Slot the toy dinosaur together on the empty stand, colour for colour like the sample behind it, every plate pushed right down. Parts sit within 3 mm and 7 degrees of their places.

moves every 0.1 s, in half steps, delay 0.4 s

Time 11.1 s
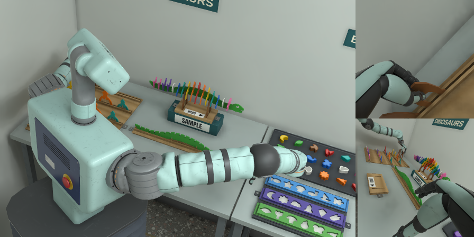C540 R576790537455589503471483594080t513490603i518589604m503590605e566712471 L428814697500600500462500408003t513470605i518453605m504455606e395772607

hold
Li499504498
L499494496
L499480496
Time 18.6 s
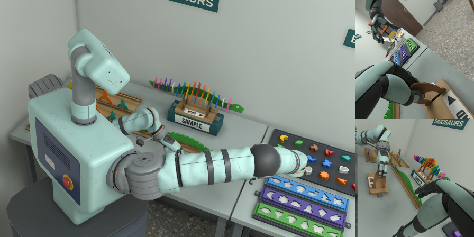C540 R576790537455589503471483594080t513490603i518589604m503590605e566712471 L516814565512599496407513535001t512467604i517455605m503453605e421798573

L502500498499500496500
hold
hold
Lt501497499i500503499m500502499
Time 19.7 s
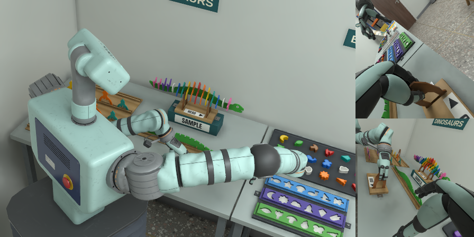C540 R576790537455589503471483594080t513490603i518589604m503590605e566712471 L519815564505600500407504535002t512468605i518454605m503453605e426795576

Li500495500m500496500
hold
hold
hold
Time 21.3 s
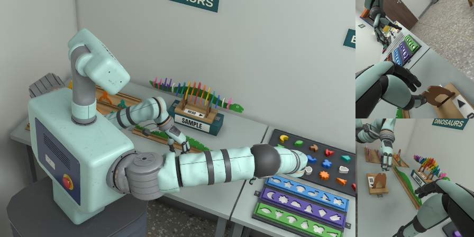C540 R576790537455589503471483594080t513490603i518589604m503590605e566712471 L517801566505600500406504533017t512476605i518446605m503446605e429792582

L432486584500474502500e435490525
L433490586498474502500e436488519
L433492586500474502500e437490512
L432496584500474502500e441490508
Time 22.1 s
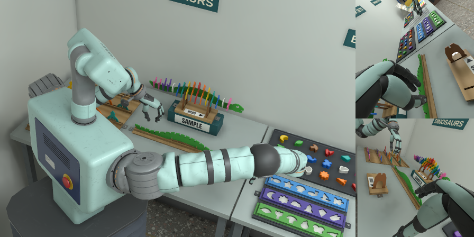C540 R576790537455589503471483594080t513490603i518589604m503590605e566712471 L491790600504600500400504498017t512476605i518446605m503446605e406787593

L433502586502474502500e466490499
L433504586500472502500e471490498
L432502584500472502500e478490499
L432502584502474502500e482490500
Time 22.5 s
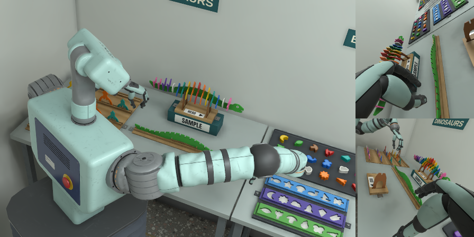C540 R576790537455589503471483594080t513490603i518589604m503590605e566712471 L476790619504600500403503477017t512476605i518446605m503446605e393785593

L432506584502474502500e486492504
L434506583500472502500e491492507
L434506583500472502500e495490511
L432506584500474502500e500488512
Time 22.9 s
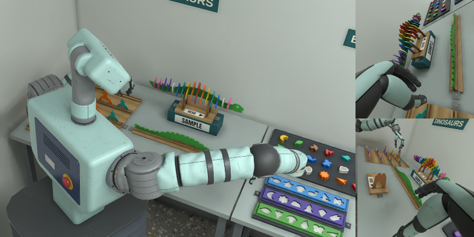C540 R576790537455589503471483594080t513490603i518589604m503590605e566712471 L461790638503600500409502458017t512476605i518446605m503446605e386783593

L434508583500474502500e504486516
L434510583502472502500e507486519
L434510583502472502500e509484523
L434510583500474502500e514480526
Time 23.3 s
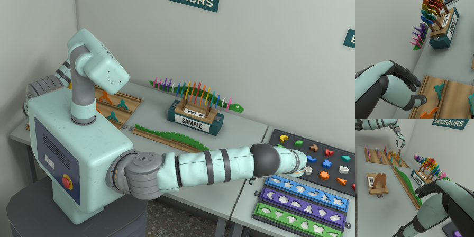C540 R576790537455589503471483594080t513490603i518589604m503590605e566712471 L444792659502600500421502438017t512476605i518446605m503446605e383780595

L434510583500474502500
L434514581503472504500
L438516577503474504500
L445516570500476502500
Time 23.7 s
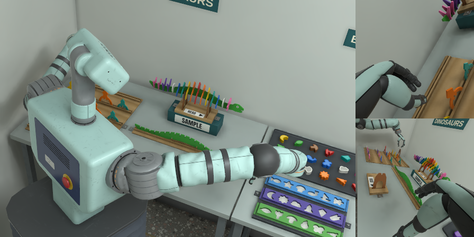C540 R576790537455589503471483594080t513490603i518589604m503590605e566712471 L431794676502600500434501425017t512476605i518446605m503446605e384777599

L455516558502480502500
L464518545502486502500
L475516527502490502500
L488514514
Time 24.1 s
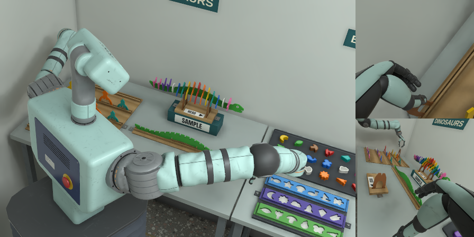C540 R576790537455589503471483594080t513490603i518589604m503590605e566712471 L416798694501600500450500414017t512476605i518446605m503446605e387770606

L497508504500498502500
hold
hold
hold
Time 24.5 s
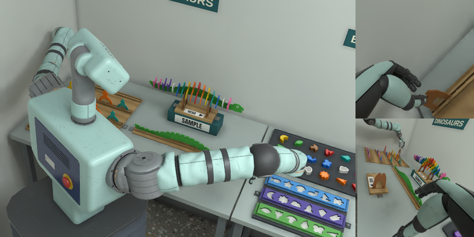C540 R576790537455589503471483594080t513490603i518589604m503590605e566712471 L408802705501600500460500408017t512476605i518446605m503446605e391763612

hold
hold
hold
L501496496
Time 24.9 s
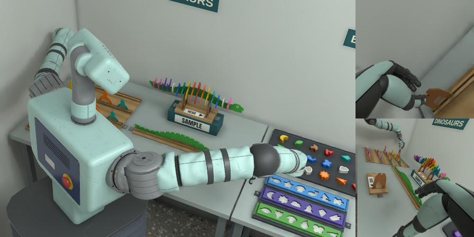C540 R576790537455589503471483594080t513490603i518589604m503590605e566712471 L408803706500600500461500408017t512476605i518446605m503446605e392762613

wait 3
L501500496502498500500
L501506496
L499518496
L500530498t501496500i500502500m500503500
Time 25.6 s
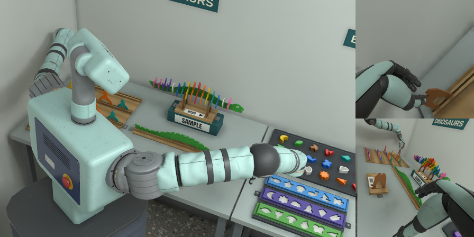C540 R576790537455589503471483594080t513490603i518589604m503590605e566712471 L408803706500600500461500408017t512476605i518446605m503446605e392762612

L500532498i500504500m500505500
L499530496t500498500i500503500m500502500
L499522496t500495498i500502499m500501499
L500512498t500499500i500502500m500501500
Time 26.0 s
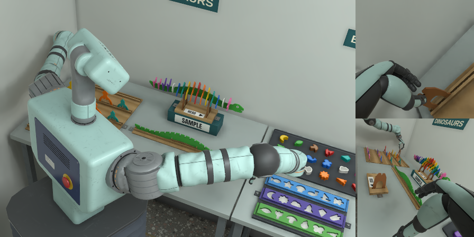C540 R576790537455589503471483594080t513490603i518589604m503590605e566712471 L408807705500600500462500408017t512476605i518446605m503446605e392764612

L500502498t500497500m500502500
Lt500496500i500502500m500502500
Lt501496499i500503499m500502499
Lt500497500i500504500m500505500
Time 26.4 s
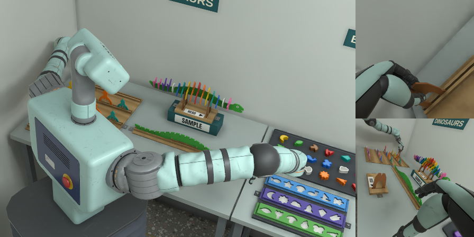C540 R576790537455589502471483594080t513490603i518589604m503590605e566712471 L408814705500600500462500408009t513471604i518449605m503449605e394764612

L499496496t500497501
Lt500503501i500503501
Lt500501500m500501500
Lt500495498i500502499m500501499
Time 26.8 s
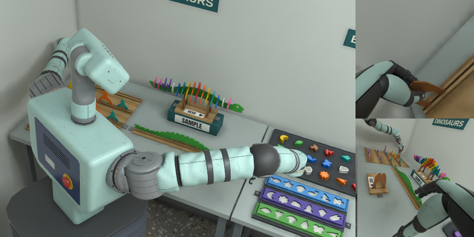C540 R576790537455589503471483594080t513490603i518589604m503590605e566712471 L408814706500600500462500408004t513467604i518452605m503451605e394764612

Lt500492497i500502498
Li500503499m500502500
Li500503499m500502500
Lt501495499i500504499m500503499
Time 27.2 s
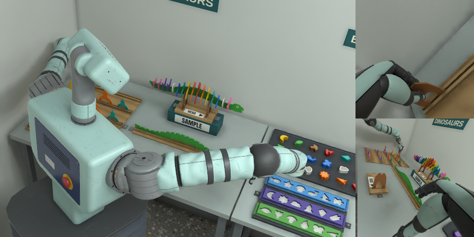C540 R576790537455589503471483594080t513490603i518589604m503590605e566712471 L408814705500600500462500408003t513469605i518454606m503454605e394764612

hold
hold
L500480498
L501464496
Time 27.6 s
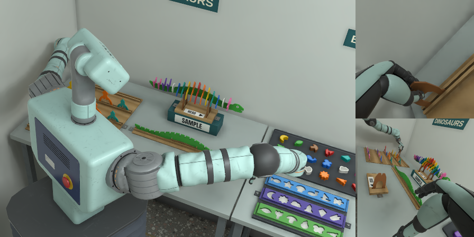C540 R576790537455589502471483594080t513490603i518589604m503590605e566712471 L408814705500600500462500408001t513467604i518454605m503454606e394764612

L505448489500502500500
L508438481502506498500
L518438465501510496500
L529444448501516494500
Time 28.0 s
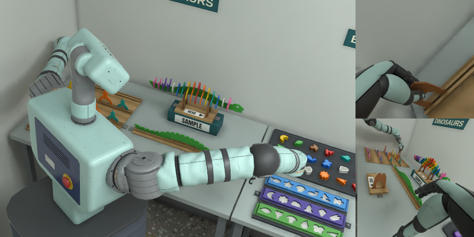C540 R576790537455589502471483594080t513490603i518589604m503590605e566712471 L408812706500600500462500408001t513467605i518454605m503454605e394764612

L539454430503524492500
L548462419505528489500
L551472413502530488500e482540456
L552482408502530488500
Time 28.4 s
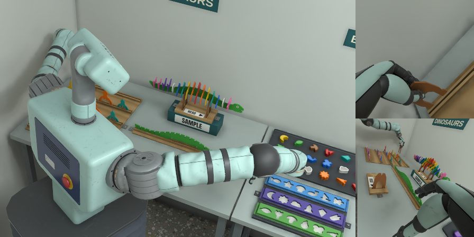C540 R576790537455589503471483594080t513490603i518589604m503590605e566712471 L411800700502600501456502410000t513467605i518454605m503454605e389766609

L554490408502532488500
L554496408502532488500
L554500408502532488500e494532456
L554502408502532488500e498532458
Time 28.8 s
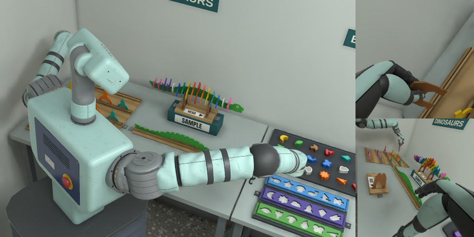C540 R576790537455589503471483594080t513490603i518589604m503590605e566712471 L422793683510599504439509421000t513467605i518454605m503454605e382775600

L555504410502532488500e500530458
L555506410502532488500e502528457
L553508410502532488500e505526459
L553510410504532487500e509528459
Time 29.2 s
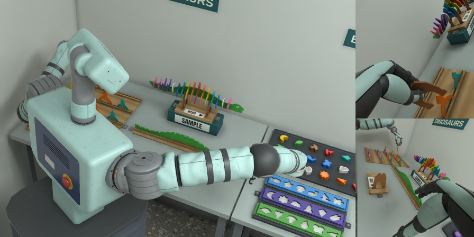C540 R576790537455589503471483594080t513490603i518589604m503590605e566712471 L434792663519598504423517438000t513467605i518454605m503454605e379782589

L555512410504532487500e513526458
L555512410502532488500e515524460
L553514410502532488500e519522459
L553516410502532488500e521522459
